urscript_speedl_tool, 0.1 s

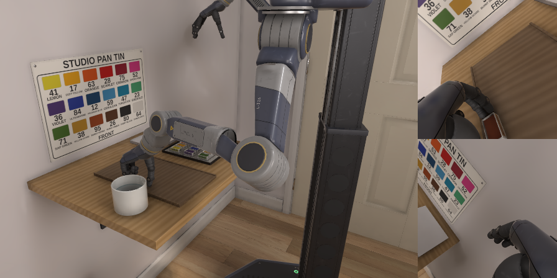R -1 86 1370, 0 100 0, -98 0 18, 96, tips 15 -12 123, 21 106 124, 4 106 125, -13 107 122, -28 104 102. L -206 468 830, -2 100 1, 89 2 -46, 44, tips 15 -17 124, 23 -76 125, 7 -76 125, -10 -40 66, -22 -40 59. Base. Camera 495, 0 37 93, 100 0 0

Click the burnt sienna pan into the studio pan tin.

speedl(in_tool([0.000, 0.000, 0.000, 0.00, 0.00, 0.00]), a=5) # right
rq_move(0) # right
set_thumb([0.000, 0.000, 0.000]) # right
set_index([0.000, 0.000, 0.000]) # right
set_middle([0.000, 0.000, 0.000]) # right
set_ring([0.000, 0.000, 0.000]) # right
set_little([0.000, 0.000, 0.000]) # right
speedl(in_tool([0.000, 0.000, 0.000, 0.00, 0.00, 0.00]), a=5) # left
rq_move(141) # left
set_thumb([0.000, -0.019, 0.000]) # left
set_index([0.000, 0.014, 0.000]) # left
set_middle([0.000, 0.016, -0.001]) # left
set_ring([0.000, 0.000, 0.000]) # left
set_little([0.000, 0.000, 0.000]) # left
set_base([0.000, 0.000, 0.00])
